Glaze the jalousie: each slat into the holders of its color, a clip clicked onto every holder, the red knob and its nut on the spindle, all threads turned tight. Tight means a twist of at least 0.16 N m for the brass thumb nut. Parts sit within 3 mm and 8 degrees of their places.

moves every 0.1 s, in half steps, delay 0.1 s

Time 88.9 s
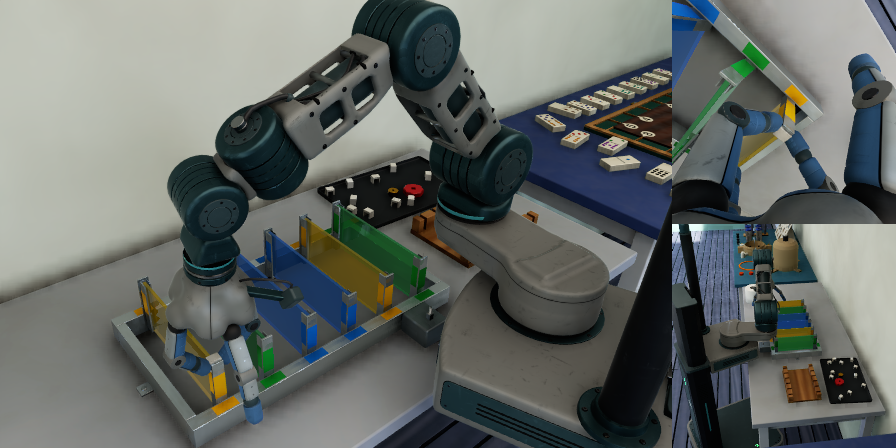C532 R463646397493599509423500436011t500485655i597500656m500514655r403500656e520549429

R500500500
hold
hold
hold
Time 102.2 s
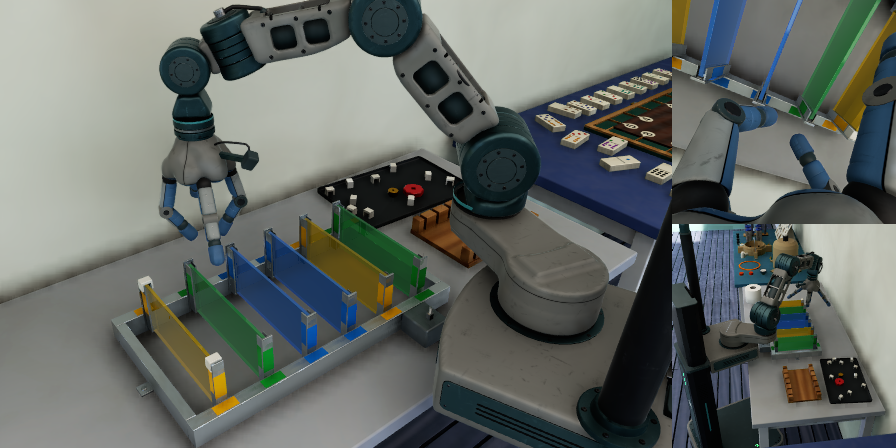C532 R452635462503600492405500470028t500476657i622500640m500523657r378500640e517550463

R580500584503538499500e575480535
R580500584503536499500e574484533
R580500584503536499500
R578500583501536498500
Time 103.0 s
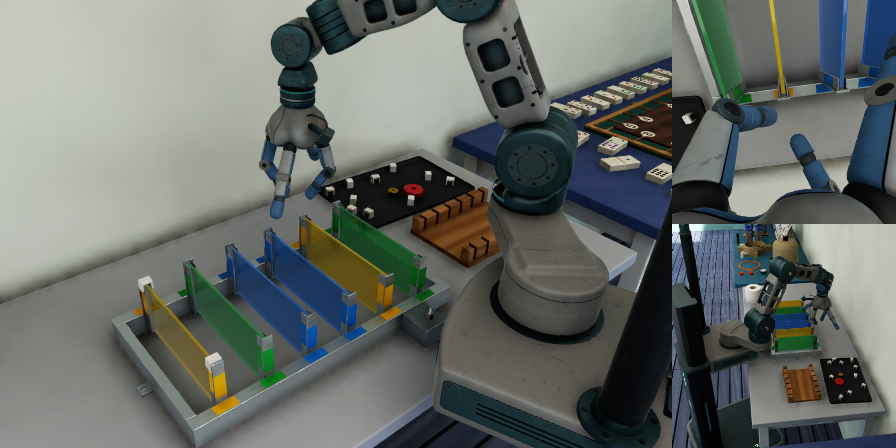C532 R486636497499600495403500525028t500476657i624500638m500524657r376500638e547541476

R577508584504536498500
R576522581504536498500
R574536578502538497500
R569552574501538498500e522518536
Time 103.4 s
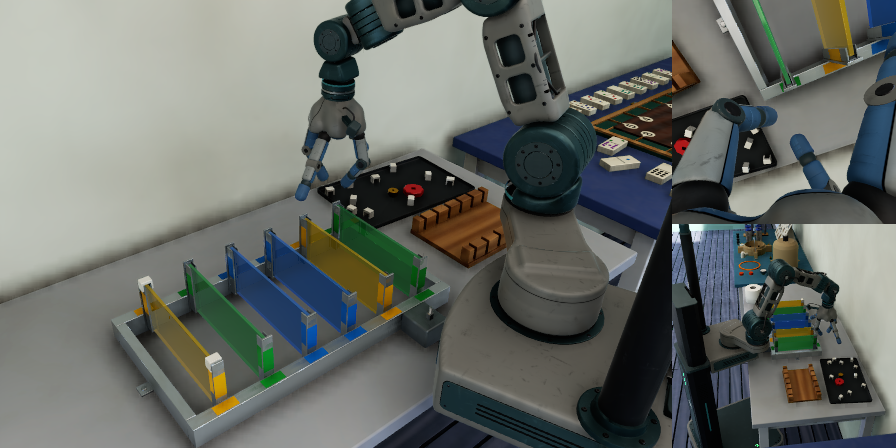C532 R503639514499600497413500550028t500476657i624500638m500524657r376500638e557540480

R563564566503536499500
R555574559504534498500
R546574551504534498500
R532562535503526499500
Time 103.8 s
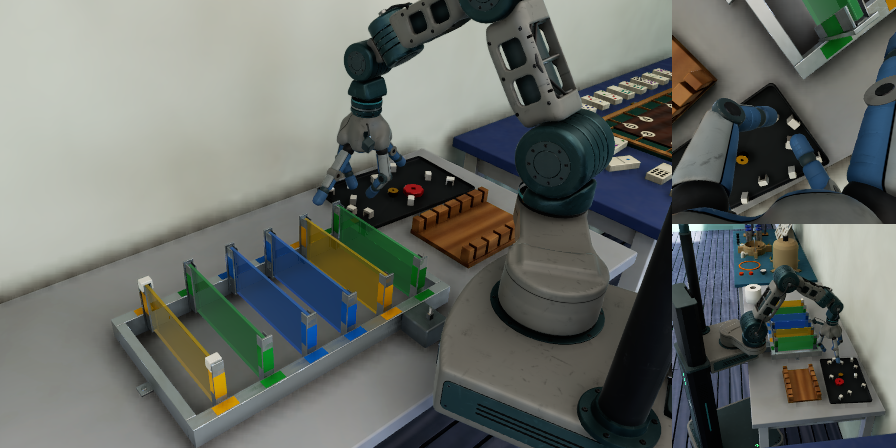C532 R516653528500600499430501571028t500476657i624500638m500524657r376500638e559544488

R520542517501516498500
R506520506
R499506502502502501500
hold
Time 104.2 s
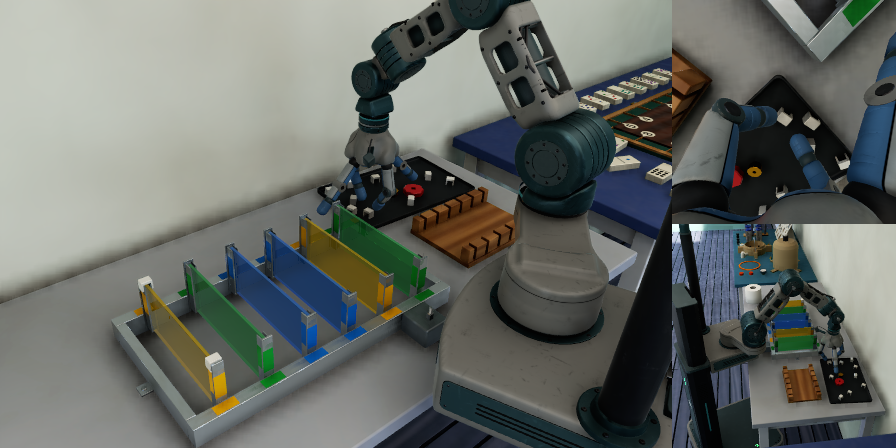C532 R520661532501600499437501578028t500476657i624500638m500524657r376500638e558548493

hold
R497506498500498500500
R498514496500496500500
R499520497
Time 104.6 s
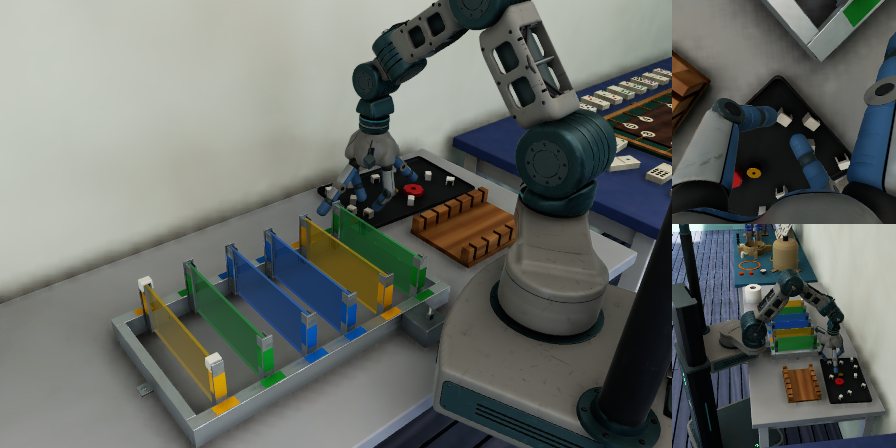C532 R520662531500600500437500578028t500476657i624500638m500524657r376500638e558548493

R501522498t500505500m500495500
R500522500t500502499m500496499
R500518500t500512494i498500502m500481491r502500502
Rt500504500i500500499m500496500r500500499
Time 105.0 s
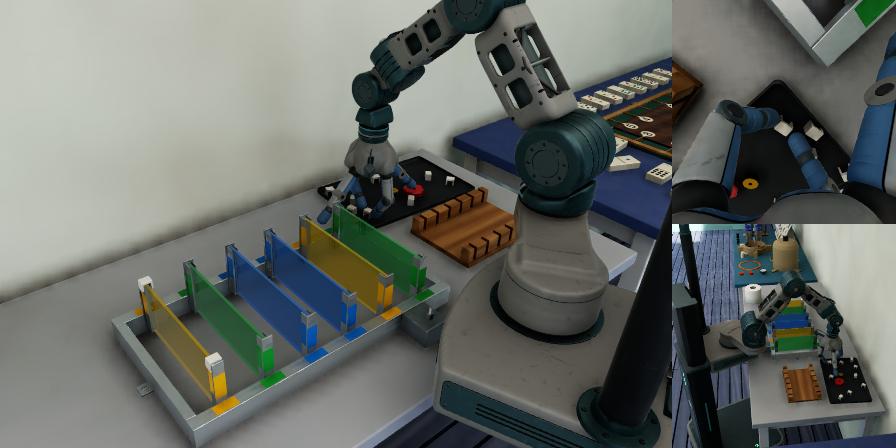C532 R520666531500600500436500577021t500480657i624500638m500520657r376500638e556550495

R498502499t500498502m500502502
Rt500506497i499500501m500488494r501500501
R500498500t500519488i496500504m500471480r504500504
R500484500t500529481i493500506m500459468r507500506
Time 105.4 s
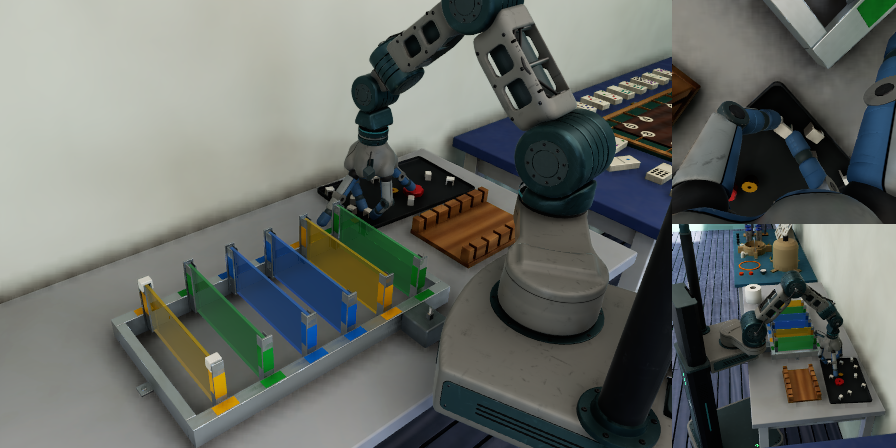C532 R520667531500600500436500577014t500483656i623500639m500515655r377500639e556551495

R501462498t500527483i493500506m500462470r507500506
R499432494501492498500t500526483i493500506r507500506
R496406488501482498500i493500505r507500505
R493394481501478498500i494500504r506500504
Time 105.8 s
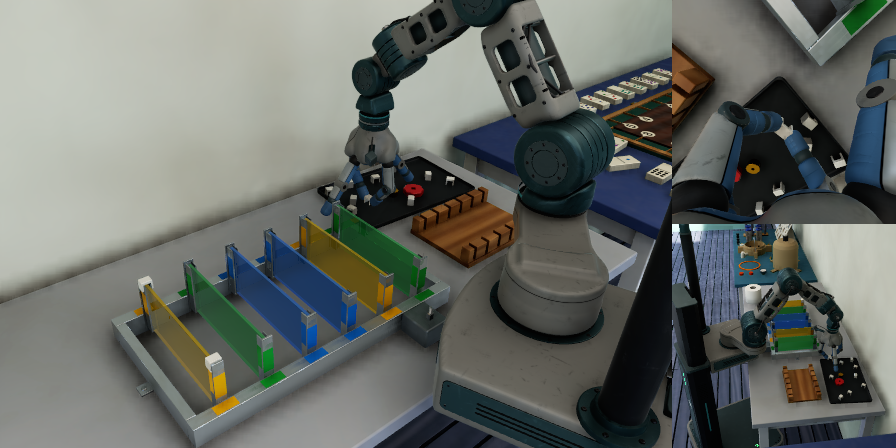C532 R519656530500600500433500574011t500484655i615500646m500514655r385500646e558547492

R492398476501478498500i495500503r505500504
R490422470501474498500i494500504r507500504
R487450461501470498500i493500504r506500504
R480474442499468497500i493500504r503500502
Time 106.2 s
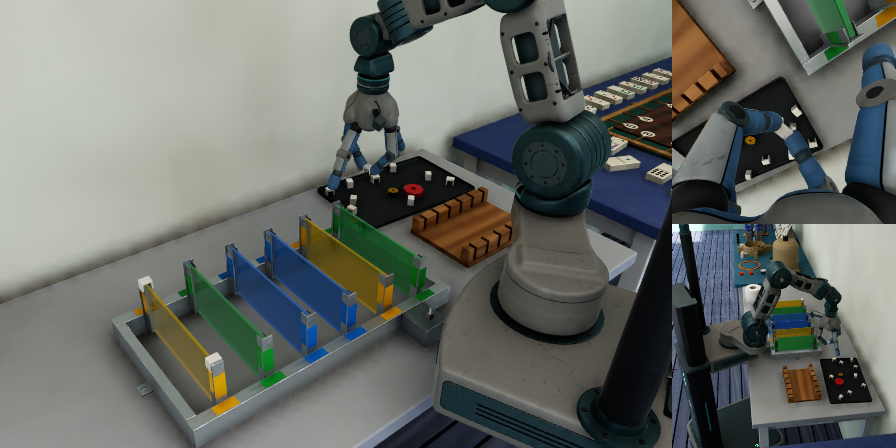C532 R518637525501600502421499561011t500484655i608500651m500514655r392500651e565539482

R472486421502468497500r504500502e508492465
R468492401502468497500t500525484i496500502r502500501
R466496393501466498500i496500502
R462498391500466500500i496500502r502500501
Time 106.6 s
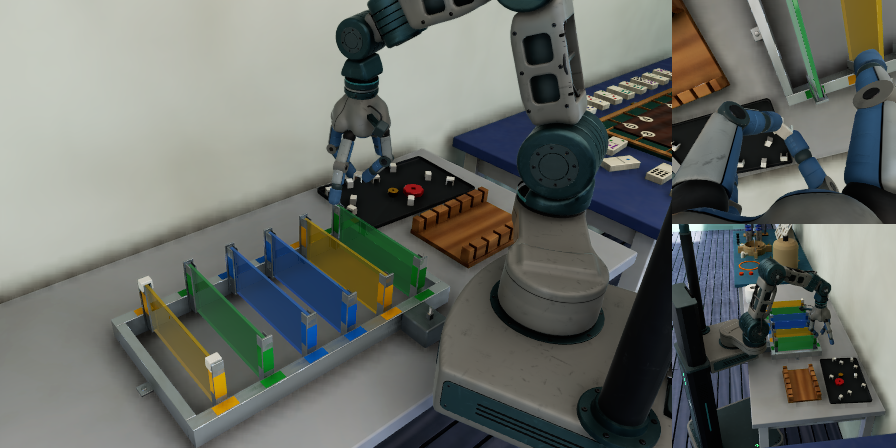C532 R512634507502600504409500541011t500484655i602500654m500514655r396500653e566537475

R462498391501466498500
R464498389501464498500
R464498389500464500500i498500501r502500501
R464498392502466501500
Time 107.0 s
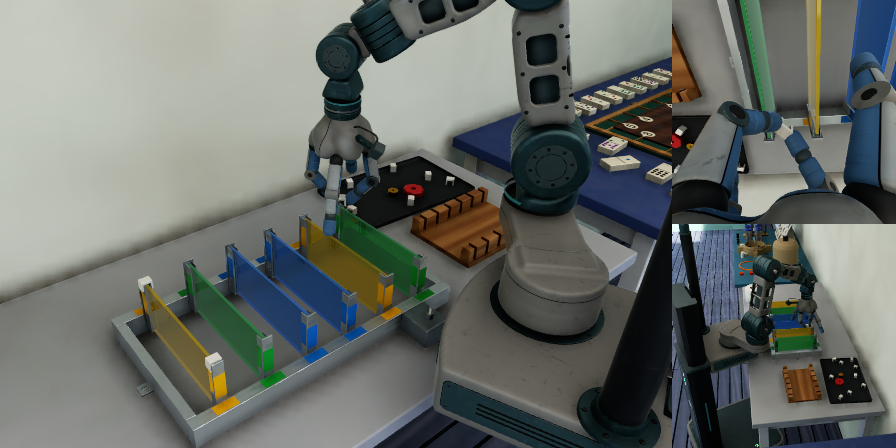C532 R503634484501600506401501515011t500484655i599500655m500514655r398500654e565535467

R464498392502466501500
R464498389501464498500
R464498389501464498500
R464498389502466501500m500462469r502500501
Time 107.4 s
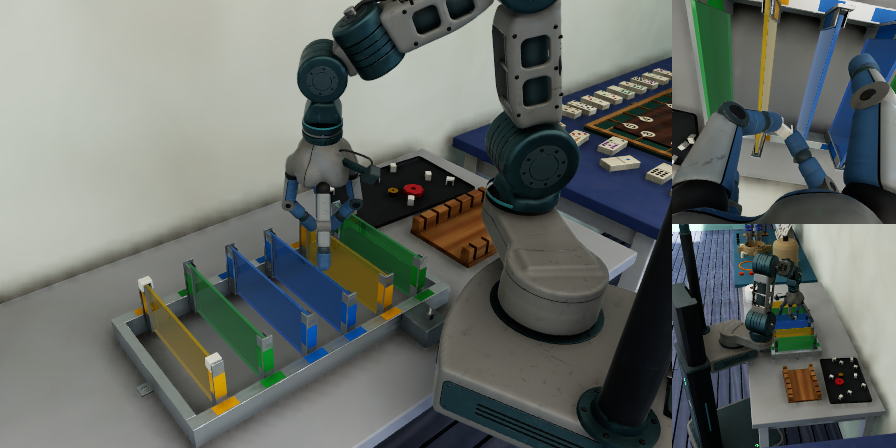C532 R495634461500600508401501489011t500484655i598500656m500514655r399500654e560534462

R464500392502466501500
R464502392502464501500
R462504391502464501500
R464508392502466501500e449514453
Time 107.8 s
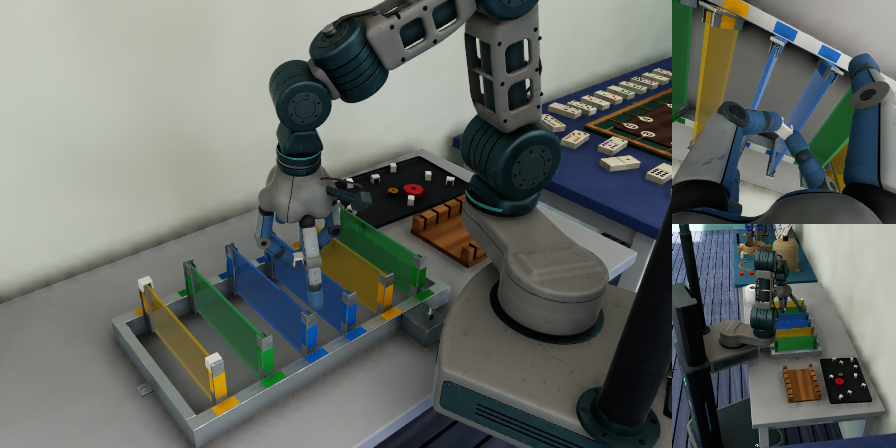C532 R487634438497600509407501464011t500484655i598500656m500514655r400500655e550535455

R466510393501466503500e453516451
R469518403499468502500e453518451
R472526414499470502500e454518452
R481530443502478501500e469516464
